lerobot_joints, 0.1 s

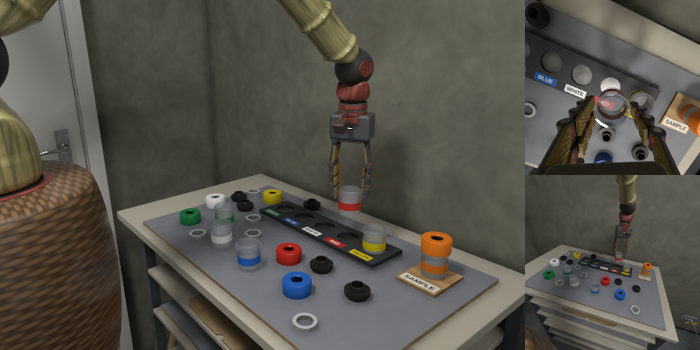R joints 11 44 23 67 0 45 -35, 728 -132 1007, 0 0 -100, 41 -91 0, 56. Torso joints 412. Base. Camera -14 -751 1360, 58 75 -31, 78 -62 -3
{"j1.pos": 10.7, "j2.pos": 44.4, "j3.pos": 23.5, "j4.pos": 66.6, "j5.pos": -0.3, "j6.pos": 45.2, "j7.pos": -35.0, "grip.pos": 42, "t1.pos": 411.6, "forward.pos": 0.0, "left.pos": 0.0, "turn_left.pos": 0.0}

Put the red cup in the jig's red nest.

{"j1.pos": 10.0, "j2.pos": 47.6, "j3.pos": 24.1, "j4.pos": 64.8, "j5.pos": 0.3, "j6.pos": 42.6, "j7.pos": -39.2, "grip.pos": 40, "t1.pos": 411.5, "forward.pos": 0.1, "left.pos": 0.1, "turn_left.pos": 0.0}
